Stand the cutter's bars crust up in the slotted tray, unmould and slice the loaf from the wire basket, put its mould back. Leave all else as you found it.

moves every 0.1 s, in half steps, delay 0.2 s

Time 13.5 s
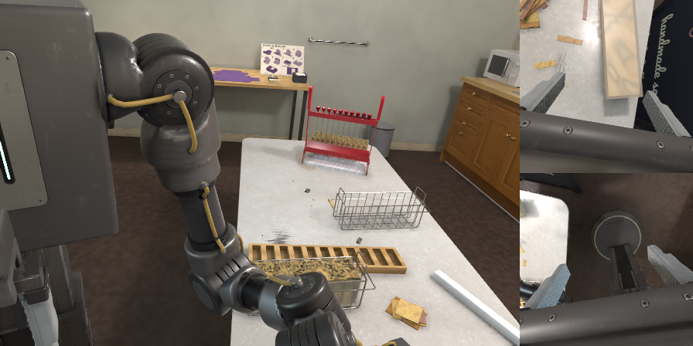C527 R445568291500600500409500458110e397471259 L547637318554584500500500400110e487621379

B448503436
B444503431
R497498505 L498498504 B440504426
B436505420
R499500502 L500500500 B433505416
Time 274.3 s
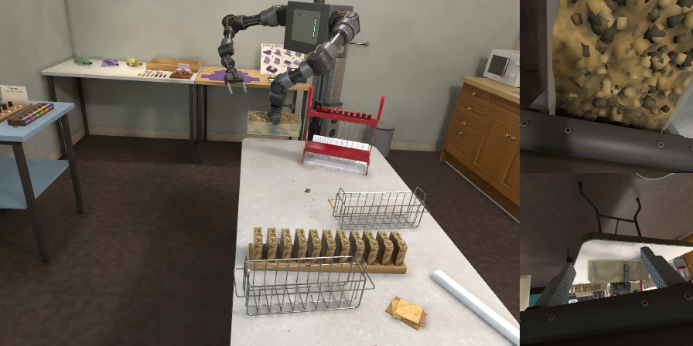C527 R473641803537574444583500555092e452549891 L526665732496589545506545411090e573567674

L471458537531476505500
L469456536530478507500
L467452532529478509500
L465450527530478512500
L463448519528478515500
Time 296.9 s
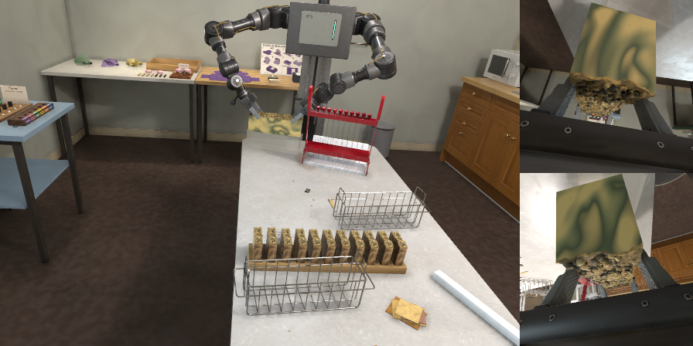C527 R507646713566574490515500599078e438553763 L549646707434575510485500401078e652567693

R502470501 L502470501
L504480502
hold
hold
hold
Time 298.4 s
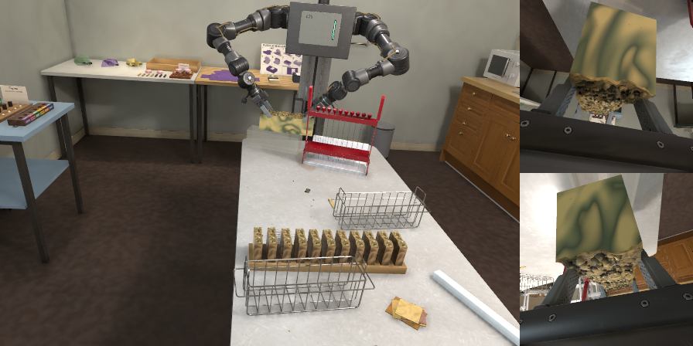C527 R527642706565575488519500598078e445555753 L568641698434574513481500402078e670560693

R590492471499504497500e552518446 L590496464499504497500
R590492471498504499500e555518448 L590496464498504499500
R592492472498504499500e561522451 L591498465498504499500
R592492472499504497500e562516452 L594496464501504498500
R595492472499504497500 L594496464501504498500
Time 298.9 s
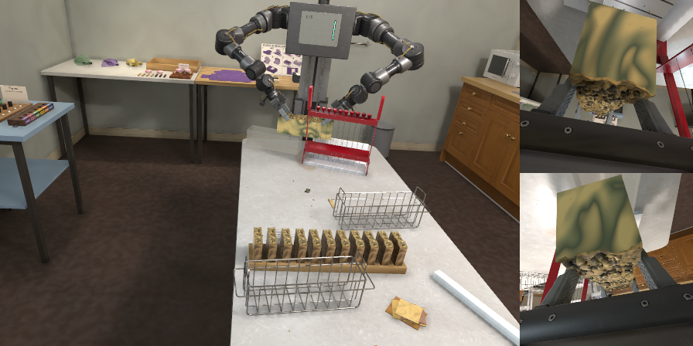C527 R550642698564575485523500597078e459561739 L591641688434574515477500403078e685553696

R590492471499504497500 L590496464498504499500
R590490471498504499500 L590496464498504499500
R589490473498504499500 L590496464499504497500
R592492472499504497500 L591498465499504497500
R589492473497504496500 L589498466499504497500
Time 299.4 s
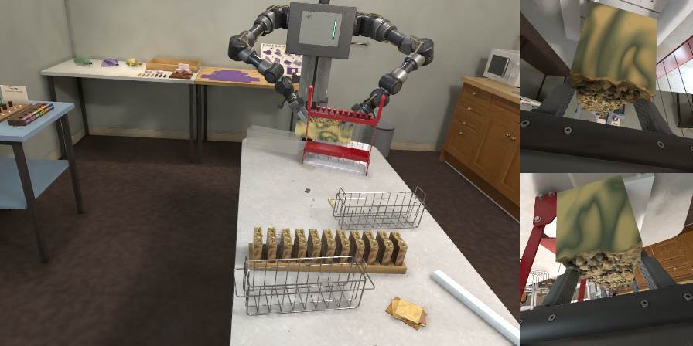C527 R573642690563575482527500596078e477565727 L614641678435573519473500404078e696548700

R570492479 L571498474
R551490486498502499500 L551496482498502499500
R522492496 L524496493
R506490501
R496492503499500497500
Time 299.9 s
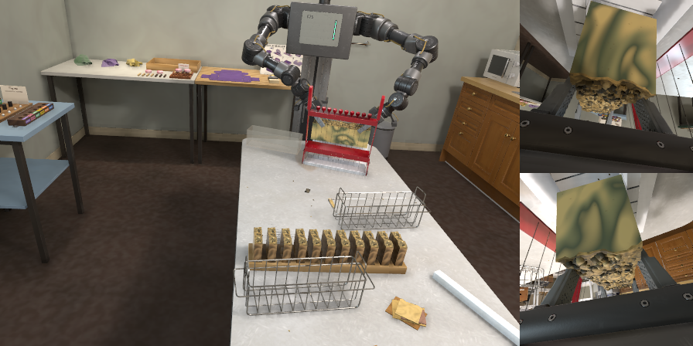C527 R590642684563575480530500595078e492567722 L630641672435573520470500405078e699546702

R497492505 L498496504501500498500
R500492504499500497500 L501496503
hold
R501490503 L504492502
R501484503 L503486504
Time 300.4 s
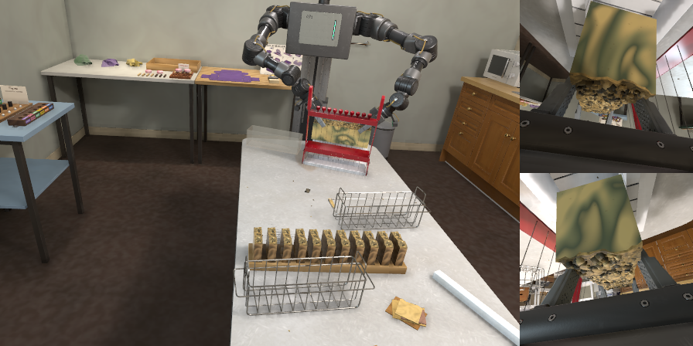C527 R590642684563575480530500595078e492567722 L630642672435573521470500405078e699546702

R501490503 L503494504
R500514504 L503518504
R500538504 L503540504
R498548504 L501550503
R496548503 L499548502
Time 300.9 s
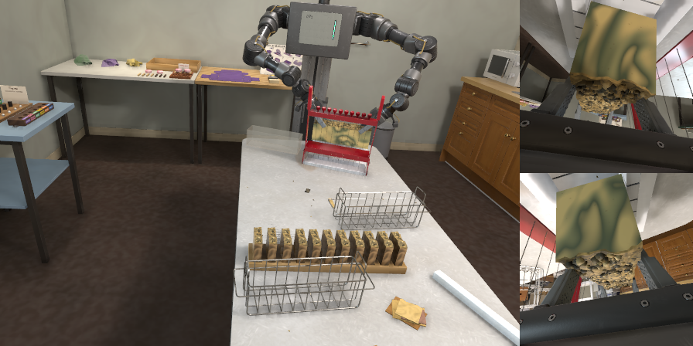C527 R590647684564575480530500595078e493569723 L631647672435573520470500405078e698548702

R497544505 L500546504
R497536505 L500538504
R499526506 L502528505
R499520506 L502520505
R499516506 L502516505
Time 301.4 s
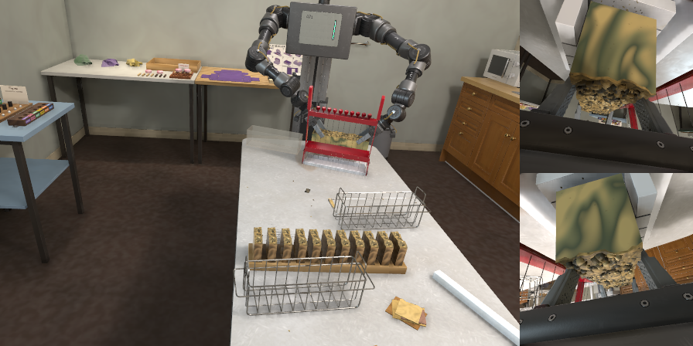C527 R590657685564574480530500595078e497576726 L630657672435573520470500405078e693557701

R498510504 L502512505
R498502504 L502504505499500497500
R498500504
R498500504
R498500504500500500500 L501500503
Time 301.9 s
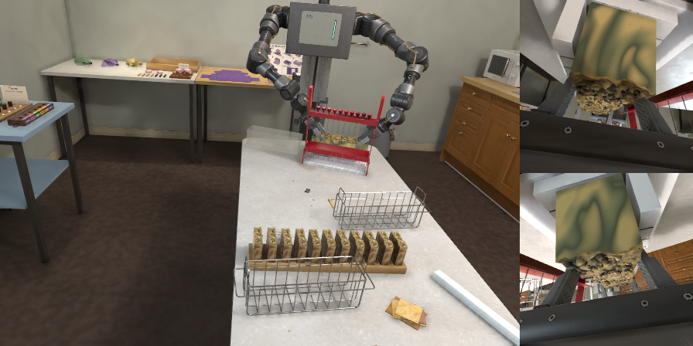C527 R590660685564574480530500595078e498578726 L631660672436574520470500405078e691559701

R499496502 L502494501500500500500
hold
hold
hold
R499494502
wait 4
R499498502500500500522 L499498502500500500522
hold
hold
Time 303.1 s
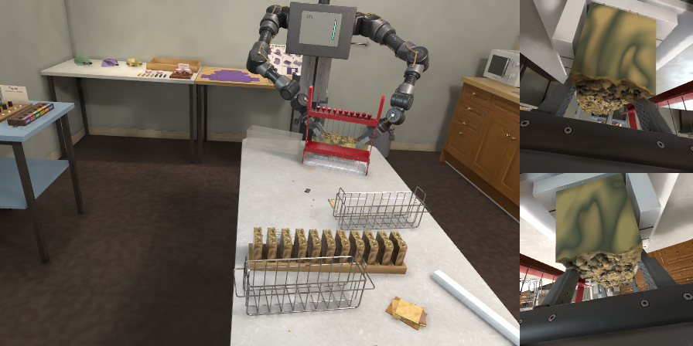C527 R590660685564574480530500595078e498578726 L631660672436574520470500405078e692559701

L501500503
hold
hold
R491488504 L510486499
R475462509 L523462494501500498500
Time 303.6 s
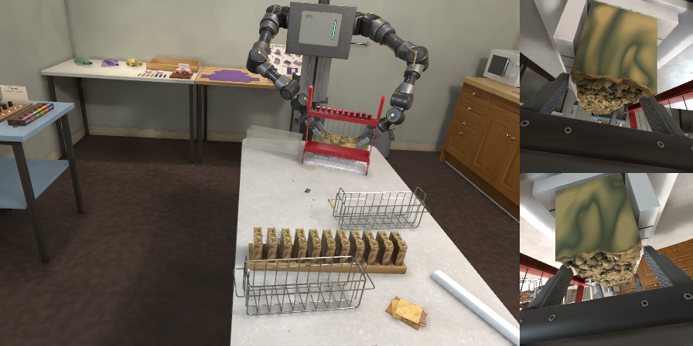C527 R590660685564574480530500595100e498578726 L631660673436574520470500405100e692559701

R453446516 L543448487
R432452520 L562452481
R422464526 L578462478
R419466524 L580466475
R421468524 L581468476500500500500
